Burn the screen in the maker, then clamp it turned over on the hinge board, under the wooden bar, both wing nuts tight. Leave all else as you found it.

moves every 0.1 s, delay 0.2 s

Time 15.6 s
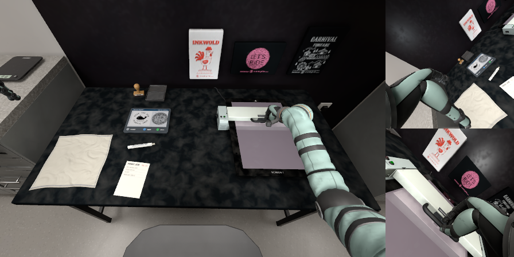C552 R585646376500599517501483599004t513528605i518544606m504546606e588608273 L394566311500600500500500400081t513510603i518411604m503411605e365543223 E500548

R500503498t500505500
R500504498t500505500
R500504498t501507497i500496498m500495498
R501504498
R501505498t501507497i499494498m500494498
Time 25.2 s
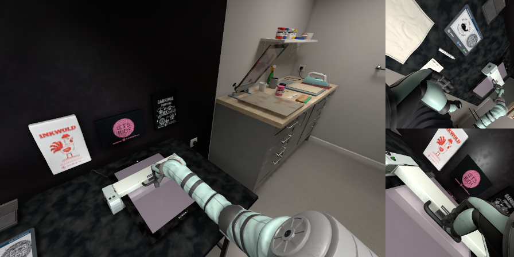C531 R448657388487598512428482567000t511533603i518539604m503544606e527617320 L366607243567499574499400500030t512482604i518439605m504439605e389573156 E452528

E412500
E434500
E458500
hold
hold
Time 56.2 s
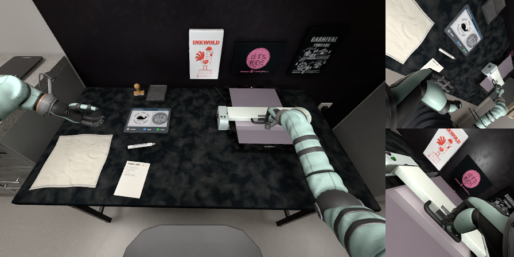C552 R585648376500598518501482598000t510535604i517540605m503544606e588608272 L423598340600499500499400500030t512482604i518439605m504439605e373564265 E500548

hold
hold
hold
hold
hold
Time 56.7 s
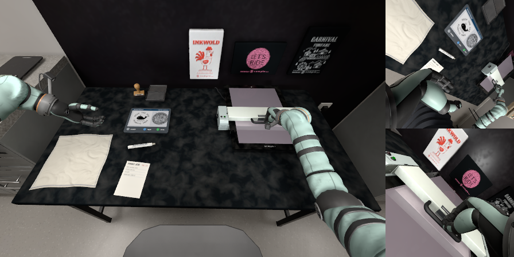C552 R585648376500598518501482598000t510535604i517540605m503544606e588608272 L423598340600499500499400500030t512482604i518439605m504439605e373564265 E500548

hold
hold
hold
hold
hold
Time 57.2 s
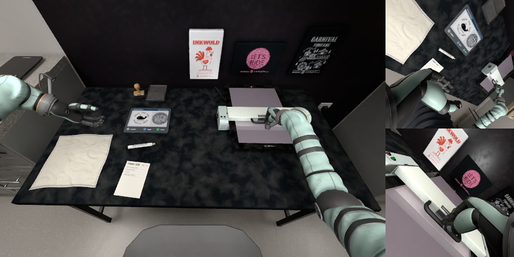C552 R585648376500598518501482598000t510535604i517540605m503544606e588608272 L423598340600499500499400500030t512482604i518439605m504439605e373564265 E500548

hold
hold
hold
hold
hold
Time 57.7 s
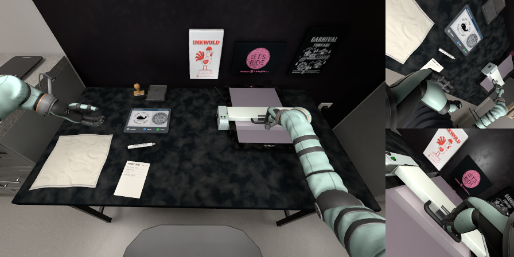C552 R585648376500598518501482598000t510535604i517540605m503544606e588608272 L423598340600499500499400500030t512482604i518439605m504439605e373564265 E500548

hold
hold
hold
hold
hold
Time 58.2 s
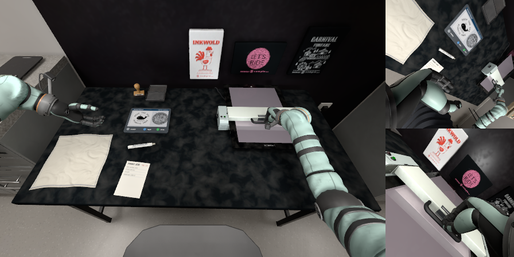C552 R585648376500598518501482598000t510535604i517540605m503544606e588608272 L423598340600499500499400500030t512482604i518439605m504439605e373564265 E500548

hold
hold
hold
hold
hold
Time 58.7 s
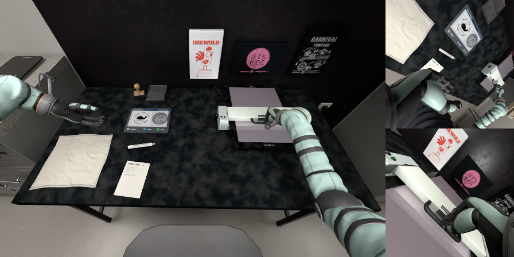C552 R585648376500598518501482598000t510535604i517540605m503544606e588608272 L423598340600499500499400500030t512482604i518439605m504439605e373564265 E500548

hold
hold
hold
hold
hold
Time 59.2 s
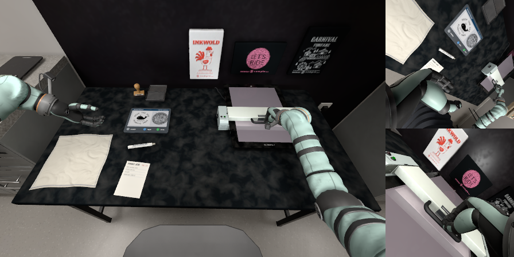C552 R585648376500598518501482598000t510535604i517540605m503544606e588608272 L423598340600499500499400500030t512482604i518439605m504439605e373564265 E500548

hold
hold
hold
hold
hold
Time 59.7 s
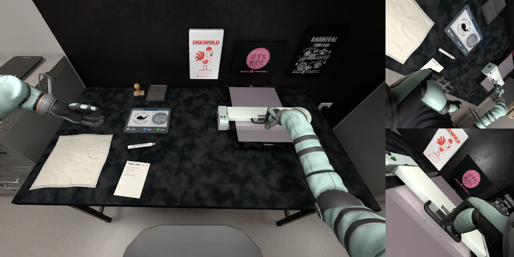C552 R585648376500598518501482598000t510535604i517540605m503544606e588608272 L423598340600499500499400500030t512482604i518439605m504439605e373564265 E500548

hold
hold
hold
hold
hold
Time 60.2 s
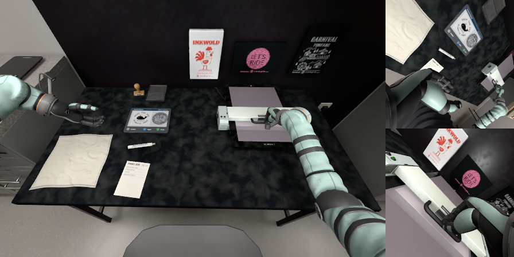C552 R585648376500598518501482598000t510535604i517540605m503544606e588608272 L423598340600499500499400500030t512482604i518439605m504439605e373564265 E500548

hold
hold
hold
hold
hold
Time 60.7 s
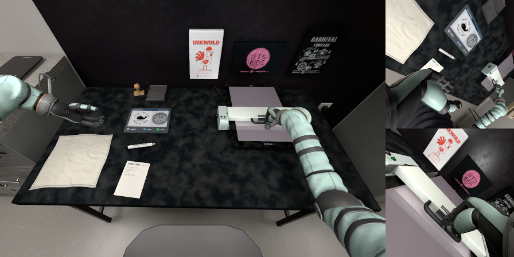C552 R585648376500598518501482598000t510535604i517540605m503544606e588608272 L423598340600499500499400500030t512482604i518439605m504439605e373564265 E500548

hold
hold
hold
hold
hold
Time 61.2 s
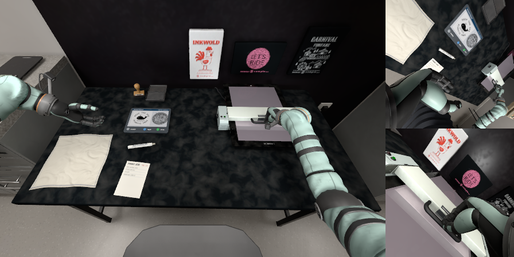C552 R585648376500598518501482598000t510535604i517540605m503544606e588608272 L423598340600499500499400500030t512482604i518439605m504439605e373564265 E500548

hold
hold
hold
hold
hold
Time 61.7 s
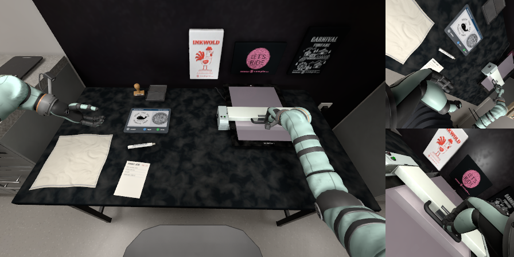C552 R585648376500598518501482598000t510535604i517540605m503544606e588608272 L423598340600499500499400500030t512482604i518439605m504439605e373564265 E500548

hold
hold
hold
hold
hold
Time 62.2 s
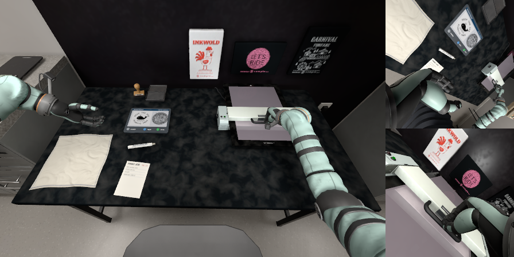C552 R585648376500598518501482598000t510535604i517540605m503544606e588608272 L423598340600499500499400500030t512482604i518439605m504439605e373564265 E500548

hold
hold
hold
hold
hold
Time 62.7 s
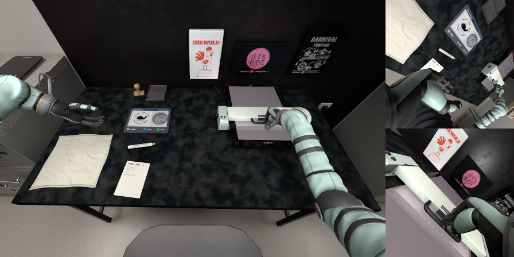C552 R585648376500598518501482598000t510535604i517540605m503544606e588608272 L423598340600499500499400500030t512482604i518439605m504439605e373564265 E500548

hold
hold
hold
hold
hold
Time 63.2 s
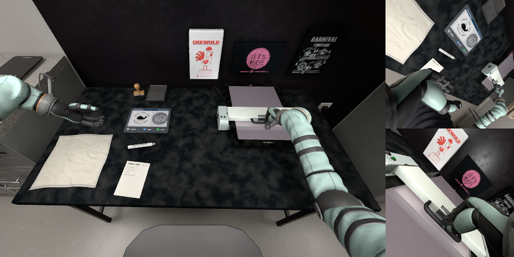C552 R585648376500598518501482598000t510535604i517540605m503544606e588608272 L423598340600499500499400500030t512482604i518439605m504439605e373564265 E500548

hold
hold
hold
hold
hold
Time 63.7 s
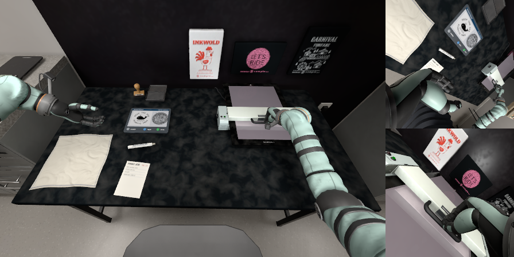C552 R585648376500598518501482598000t510535604i517540605m503544606e588608272 L423598340600499500499400500030t512482604i518439605m504439605e373564265 E500548

hold
hold
hold
hold
hold
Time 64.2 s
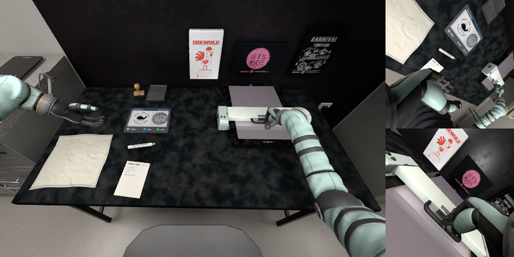C552 R585648376500598518501482598000t510535604i517540605m503544606e588608272 L423598340600499500499400500030t512482604i518439605m504439605e373564265 E500548

hold
hold
hold
hold
hold
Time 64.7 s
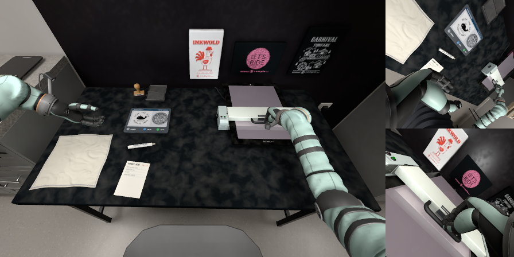C552 R585648376500598518501482598000t510535604i517540605m503544606e588608272 L423598340600499500499400500030t512482604i518439605m504439605e373564265 E500548

hold
hold
hold
hold
hold
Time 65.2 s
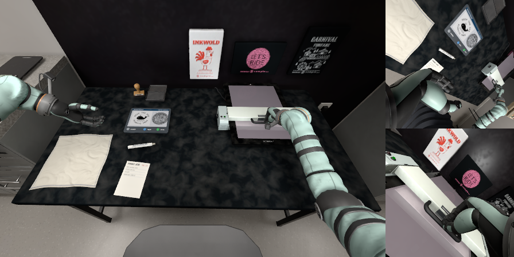C552 R585648376500598518501482598000t510535604i517540605m503544606e588608272 L423598340600499500499400500030t512482604i518439605m504439605e373564265 E500548

hold
hold
hold
hold
hold
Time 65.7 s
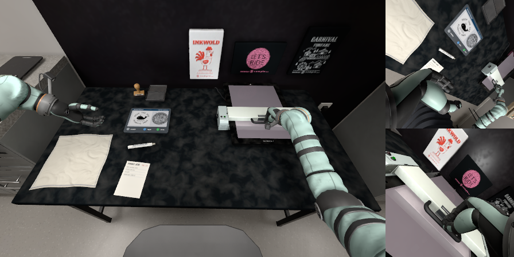C552 R585648376500598518501482598000t510535604i517540605m503544606e588608272 L423598340600499500499400500030t512482604i518439605m504439605e373564265 E500548

hold
hold
hold
hold
hold
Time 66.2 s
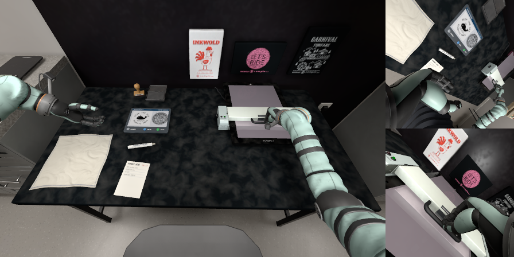C552 R585648376500598518501482598000t510535604i517540605m503544606e588608272 L423598340600499500499400500030t512482604i518439605m504439605e373564265 E500548

hold
hold
hold
hold
hold
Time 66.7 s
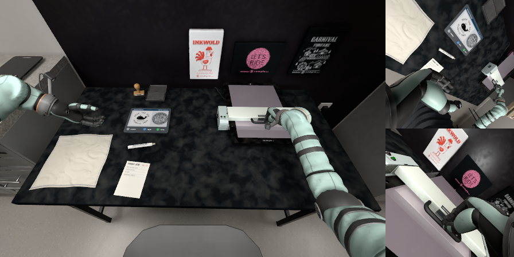C552 R585648376500598518501482598000t510535604i517540605m503544606e588608272 L423598340600499500499400500030t512482604i518439605m504439605e373564265 E500548

hold
hold
hold
hold
hold
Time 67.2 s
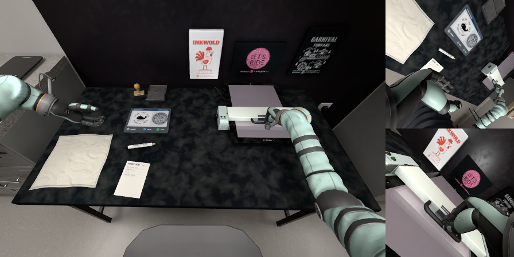C552 R585648376500598518501482598000t510535604i517540605m503544606e588608272 L423598340600499500499400500030t512482604i518439605m504439605e373564265 E500548

hold
hold
hold
hold
hold
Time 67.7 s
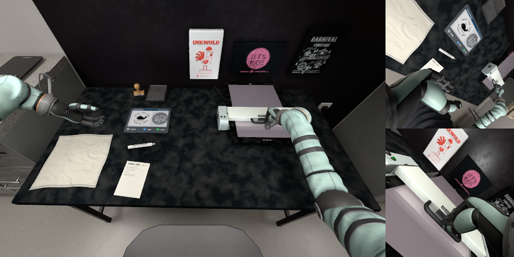C552 R585648376500598518501482598000t510535604i517540605m503544606e588608272 L423598340600499500499400500030t512482604i518439605m504439605e373564265 E500548

hold
hold
hold
hold
hold
